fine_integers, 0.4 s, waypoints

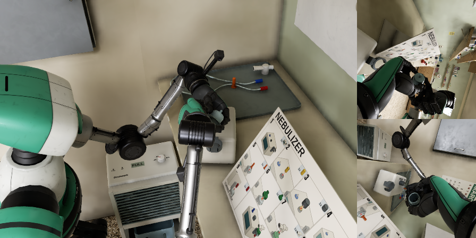R 511 54 262, 68 49 -55, -61 79 -6, 33, tips 15 14 125, 15 80 125, 6 44 74, -10 40 66, -21 39 60. L 534 76 263, -23 -93 28, -60 37 71, 17, tips 15 -25 124, 15 -69 125, 7 -45 63, -11 -42 56, -22 -42 51. Base. Camera 363 -643 867, 8 77 -64, 99 -15 -7
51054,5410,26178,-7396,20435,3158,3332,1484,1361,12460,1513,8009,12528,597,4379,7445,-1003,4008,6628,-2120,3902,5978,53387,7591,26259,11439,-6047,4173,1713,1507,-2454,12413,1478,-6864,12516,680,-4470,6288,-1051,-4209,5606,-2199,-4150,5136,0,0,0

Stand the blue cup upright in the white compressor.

51316,5628,26174,-7376,20411,3151,3000,1484,1761,12460,1513,7709,12528,596,4387,7445,-1012,4013,6636,-2047,3905,5994,53391,7597,26257,11439,-6047,4172,171,1619,-4117,12009,1713,-5243,12100,681,-4473,6280,-1025,-4199,5606,-2127,-4061,5216,-4,-2,1
